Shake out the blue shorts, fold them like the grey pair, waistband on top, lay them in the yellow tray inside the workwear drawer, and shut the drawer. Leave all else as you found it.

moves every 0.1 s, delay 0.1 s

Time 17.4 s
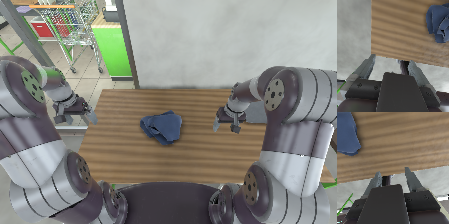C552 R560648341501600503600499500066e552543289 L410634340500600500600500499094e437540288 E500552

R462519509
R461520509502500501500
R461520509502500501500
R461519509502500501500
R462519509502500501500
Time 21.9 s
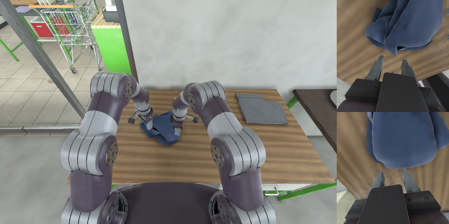C552 R514690366500600500514500599052e527579324 L469683367500600500569500428052e462570323 E500552

R499505500500488500500 L503525500501508500500
L502515500501505500500
R500500499500498500500
R500499499
hold
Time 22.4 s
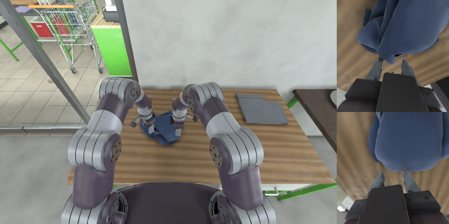C552 R513692367500600499501501600052e526581325 L470692368500600500562500421052e464578327 E500552

R500500500 L500500499
R501506502 L497506500
R501513503 L494513500
R501518502 L493518500
R501520502 L495520500
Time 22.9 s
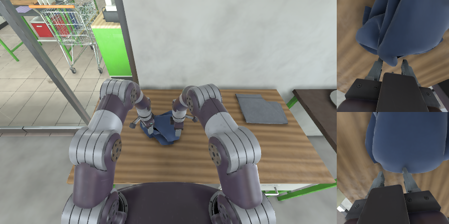C552 R514697368500600499501501600052e526586327 L468697368500600500562500421052e463582329 E500552

R501521500 L497521500
R501520500 L499520499
R501519499 L500519499
R501517499 L501517499
R500512498 L500510500
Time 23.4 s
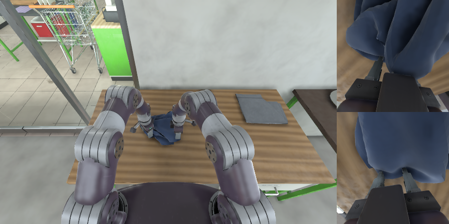C552 R514707369500600500501500600051e526594329 L468708368500600500562500421052e463591332 E500552

R501509497 L500503500
hold
hold
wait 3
L500500501
hold
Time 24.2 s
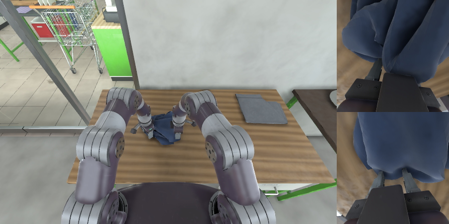C552 R514707370499600502501498600051e526594330 L468709369500600500562500421052e463592333 E500552

hold
hold
R501510497 L500502500
R501512497 L500504500
hold
hold
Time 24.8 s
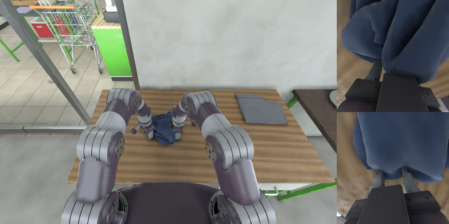C552 R514707370499600502501498600051e526594330 L467710370500600500562501421052e463592334 E500552

R501512497
R501512497497500499500
hold
hold
R501506496
R501502496497500499493 L500501501499500500492
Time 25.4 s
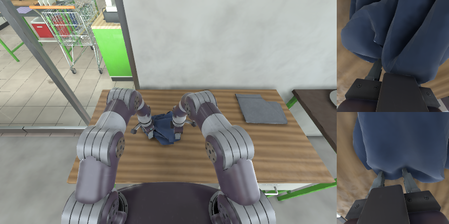C552 R514707370499600503501497600052e526594330 L467710369500600500562501421052e463592334 E500552

R501502497
R501502497
hold
hold
R501503497498500499493 L500501498500500499494
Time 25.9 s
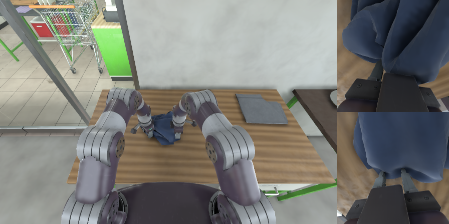C552 R514706369499600502501498600045e526593329 L467710369500600500562500421044e463592333 E500552

hold
hold
hold
R501503496499500499493 L500501499500500500493
hold
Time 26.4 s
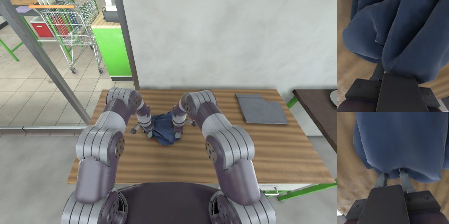C552 R514706369499600501501499600032e526593329 L467710369500600501562500421032e463592333 E500552

hold
R501503496498499500500 L501501498499500500500
R501503496498499500493 L501501498499500500493
L500501499
hold
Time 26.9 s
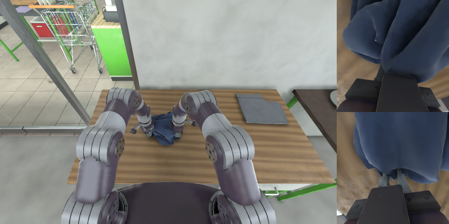C552 R514706369499600501501499600026e526593329 L467710369500600500562500421025e463592333 E500552

hold
R501503497499500499492 L500501498500500500493
hold
R500502497499500500490
hold
L500501499499500500493
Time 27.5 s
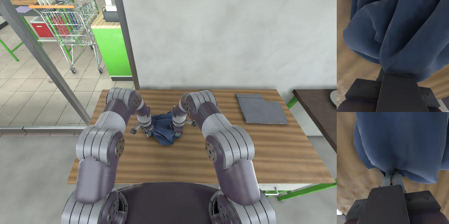C552 R514706369499600501501499600011e526593329 L467710369500600501562500421019e462592333 E500552

hold
hold
hold
R500502498499500499497 L500501499500500500493
hold
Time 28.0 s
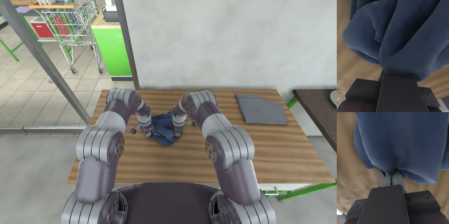C552 R514706369500600501501499600011e526593329 L467710369500600500561500421014e462592333 E500552

hold
hold
R500502499500500500495 L501502499500500500495
R500502499500500500495
hold
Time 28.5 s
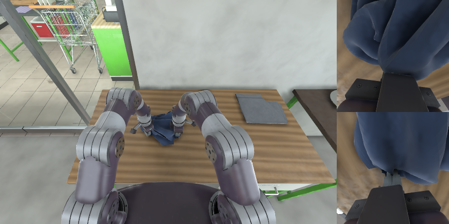C552 R514707369500600500501500600005e526594329 L467710369500600501561500421008e463592333 E500552

hold
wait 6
R501492498 L500492498499501500500
R502482497 L499482498499502500500
R502475497 L498475498500503500500
R502472497 L498472497500503500500
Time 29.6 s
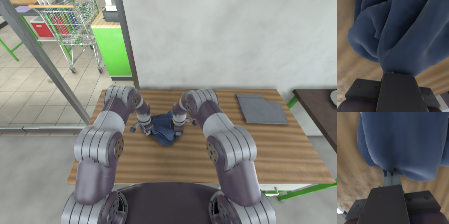C552 R514702368500600500501500600005e526590327 L467705368500600500560500420007e462589331 E500552

R503471496 L498471497500503500500
R504470496 L499470497500503500500
R504470497 L499470497500504500500
R505470496 L499469497500505500500
R505469495 L498468496499507500500
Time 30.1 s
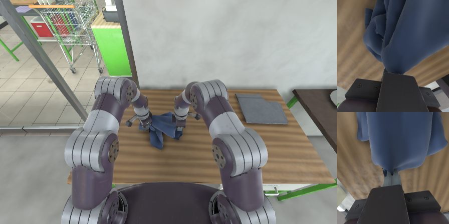C552 R516687367500600500501500600005e528578323 L466690367500600501554501416007e461576326 E500552

R506469495 L499468495499509500500
R507469494 L499468494500510500500
R508469494 L499467494500510500500
R508469494 L498467494500510500500
R509469493 L498467493499510500500
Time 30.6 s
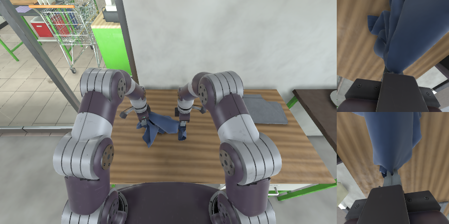C552 R520671364500600501501499600005e531566317 L466673365500600501539501408006e460564319 E500552

R510469493 L498468493499510500500
R511470493 L498468493500510500500
R512471492 L498468492500510500500
R513472491 L498468491500510500500
R514473491 L498469491499510500500
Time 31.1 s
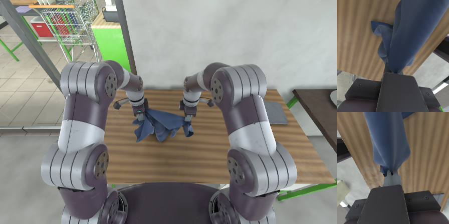C552 R525653360500600501501499600004e537553306 L465655361499600501520501402005e458552308 E500552

R513474492 L498470491499510499500
R512474492 L499472491499509499500
R512475492 L499474491500508500500
R512477492 L499475491500508500500
R511479493 L499478492500507500500
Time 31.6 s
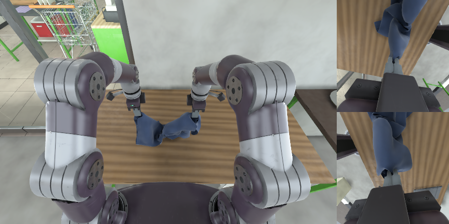C552 R531641357500600500501500600004e540547300 L464642358500600500505500400005e457546301 E500552

R506487495 L499486495500505500500
hold
R500499500 L500499499
hold
hold
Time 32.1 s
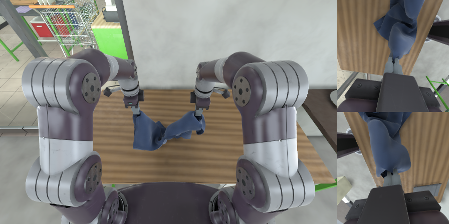C552 R534637355500600500501500600004e541545296 L464637356500600500499500400005e457543297 E500552

hold
hold
hold
R500499499
hold
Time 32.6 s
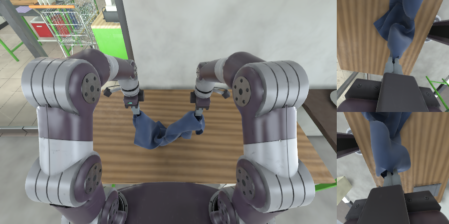C552 R534637355500600500501500600004e541545296 L464637356500600500499500400005e457543297 E500552

hold
hold
hold
hold
hold
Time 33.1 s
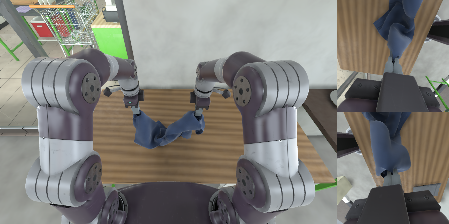C552 R534637355500600500501500600004e541545296 L464637356500600500499500400005e457543297 E500552

hold
hold
hold
hold
hold
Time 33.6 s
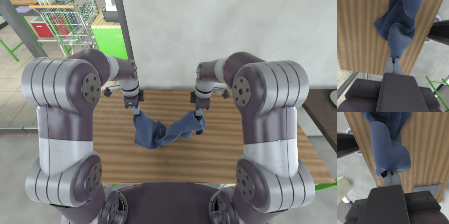C552 R534637355500600500501500600004e541545296 L464637356500600500499500400005e457543297 E500552

hold
hold
hold
hold
hold
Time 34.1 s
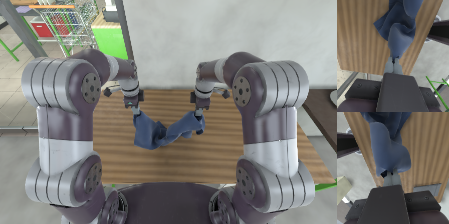C552 R534637355500600500501500600004e541545296 L464637356500600500499500400005e457543297 E500552

hold
hold
hold
hold
hold
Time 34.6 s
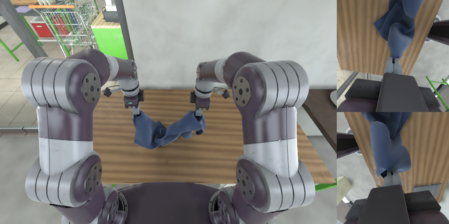C552 R534637355500600500501500600004e541545296 L464637356500600500499500400005e457543297 E500552

hold
hold
hold
hold
hold
hold
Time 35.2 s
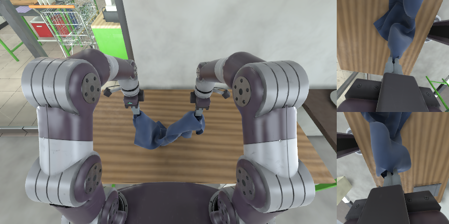C552 R534637355500600500501500600004e541545296 L464637356500600500499500400005e457543297 E500552

hold
hold
R502487502505500501500 L498487502505500500500
R504475506511500500500 L496475506510500500500
R506467507514500500500 L495467506514500500500
R506466507514500500500 L494466506515500500500
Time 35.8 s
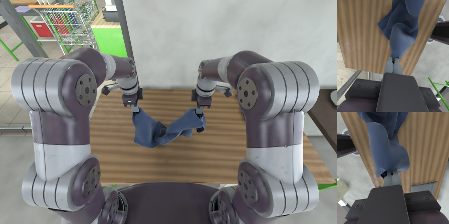C552 R535633356500600507501493600004e542542291 L463633357500600507499507400005e456541292 E500552

R506464509515500500500 L494464508515500500500
R506463510516500500500 L494463510516500500500
R506461511517500500500 L494461510517500501500
R506460510517500500500 L493460509517500501500
R506458509517500500500e503491473 L493459509517500500500
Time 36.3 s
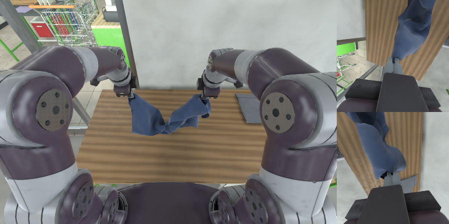C552 R538614362500594535501465594004e544537277 L460614363500594535499535406005e454535277 E500552

R507459509517500500500e503490476 L494459509517500500500e498496486
R507460510517500500500e503491478 L494460509517500500500e499498488
R506461509517500500500 L494461508517500500500
R506461509517500500500 L494461507517500500500
R506462508516500500500 L494463506516500500500
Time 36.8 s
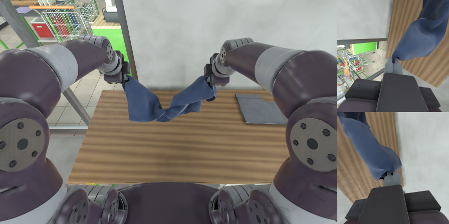C552 R541594368500579562501438579004e546534265 L456594369501579562499562421005e452534265 E500552

R505465507515500500500 L494465506515500500500
R504469506513500500500 L495469506513500500500
R503481503508500500500 L497481504508500500500
L499493501
hold
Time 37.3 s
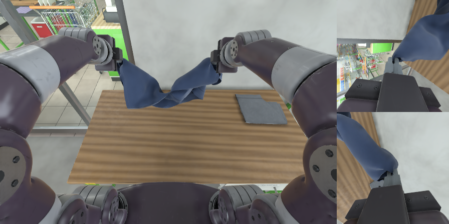C552 R544578371500562578500422562004e546533258 L454578373501562578499578438005e452533258 E500552

hold
hold
R500499499
L500499498
hold
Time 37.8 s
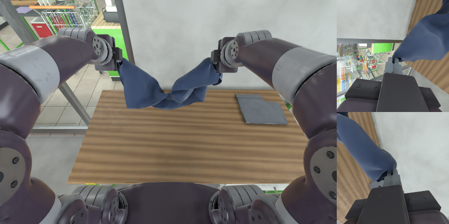C552 R544578371500562578500422562004e546533258 L454578372501562578499578438005e452533258 E500552

hold
hold
hold
hold
hold
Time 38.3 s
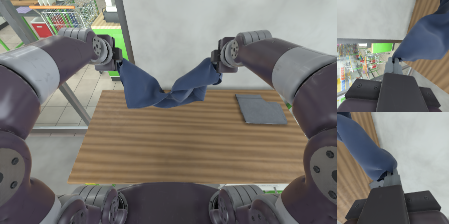C552 R544578371500562578500422562004e546533258 L454578372501562578499578438005e452533258 E500552

hold
hold
hold
hold
hold
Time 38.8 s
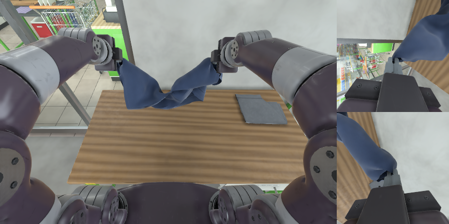C552 R544578371500562578500422562004e546533258 L454578372501562578499578438005e452533258 E500552

hold
hold
hold
hold
hold
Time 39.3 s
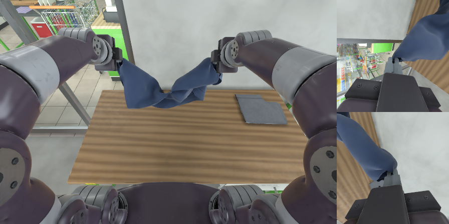C552 R544578371500562578500422562004e546533258 L454578372501562578499578438005e452533258 E500552

hold
hold
hold
hold
hold
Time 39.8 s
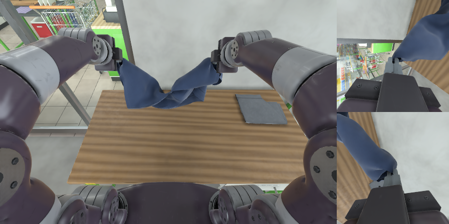C552 R544578371500562578500422562004e546533258 L454578372501562578499578438005e452533258 E500552

hold
hold
hold
hold
hold
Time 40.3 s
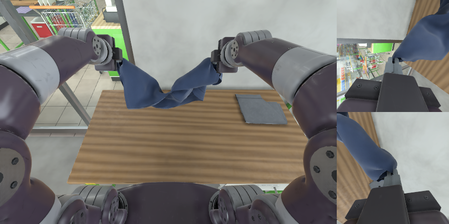C552 R544578371500562578500422562004e546533258 L454578372501562578499578438005e452533258 E500552

hold
hold
hold
hold
hold
hold
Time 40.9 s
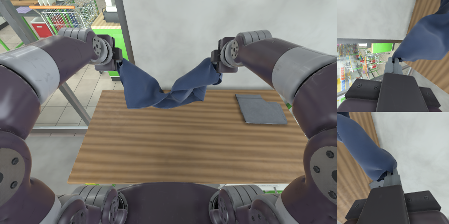C552 R544578371500562578500422562004e546533258 L454578372501562578499578438005e452533258 E500552

hold
hold
R506497499 L494497499
R512495499 L488496499
R516494499 L484495499
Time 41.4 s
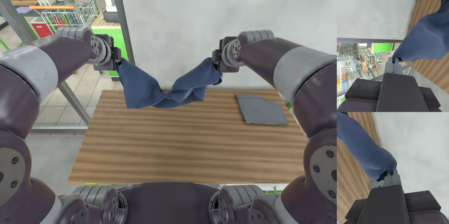C552 R545577371500562578500422562004e546533258 L452577372501562578499578438005e452533258 E500552

R517495499e500501499 L483495499e501495500
R517495499 L484495499e500494501
R515495499 L486496499
R509497499 L491497499
hold
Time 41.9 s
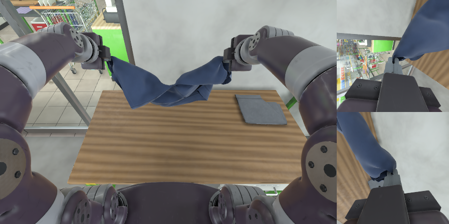C552 R553576371500562578500422562004e546534258 L444576372501562578499578438005e452533258 E500552

hold
hold
hold
hold
hold
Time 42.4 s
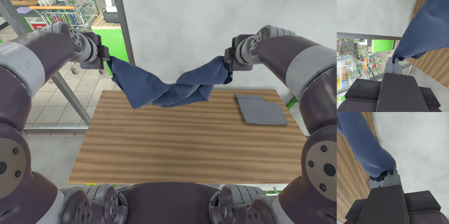C552 R554576371500562578500422562004e546534258 L444576372501562578499578438005e452533258 E500552

hold
hold
hold
hold
hold
R501468510506501500500e500494503 L500468509506500500500e500501500
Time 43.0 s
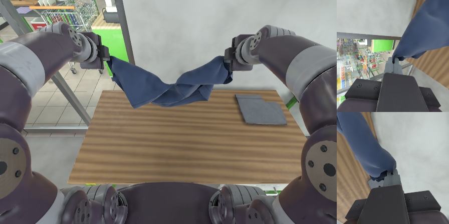C552 R554576371500562578500422562004e546534258 L444576372501562578499578438005e452533258 E500552

R501453516509501500500e501491505 L500453514509500500500
R500518494498500500500e500497500 L499518495498500500500
R499590471486500500500 L500590473486500500500
R500542487494500500500 L500543488494500500500
R500444522508500500500 L500444521509500500500
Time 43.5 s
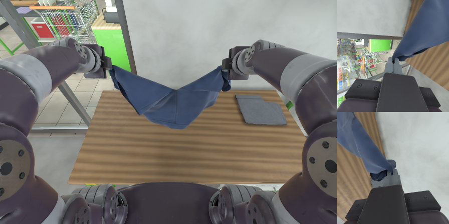C552 R554586370501565576501424565004e546533259 L444586370501564576500576436005e452534258 E500552

R500430526510500500500 L499430525510500500500
R500526489496500500500 L500527490495500500500
R500568472490500500490 L501569473490500500500
R500486502503500500500 L500485502503500500500
R500434522510500500500 L500433521510500500500
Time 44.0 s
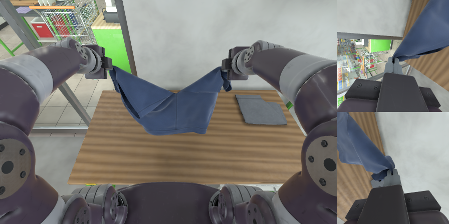C552 R554585370501565576500424565004e546533259 L444585371501564576500577436005e452534259 E500552

R500513493497500500500 L500514494497500500500
R499578469488500501500 L500578471488500500500
R500531483496500501500 L500531483496500500500
R500469505504500500500 L500470504504500500500
R500467508504500500500 L500467508505500500500
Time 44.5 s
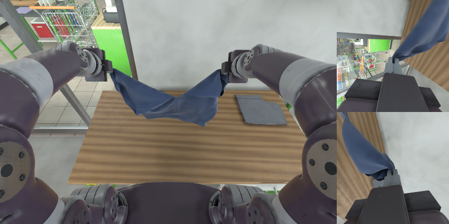C552 R554582371501563577501423563004e546533259 L444582371501564577499577436005e452534259 E500552

R500489504 L500489504
hold
R500499499501500500500
hold
hold
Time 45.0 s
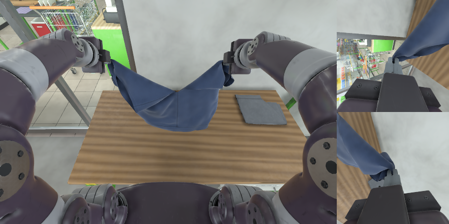C552 R554579371501562578501422562004e546533258 L444579372501562579499579438005e452534258 E500552

hold
hold
hold
hold
hold
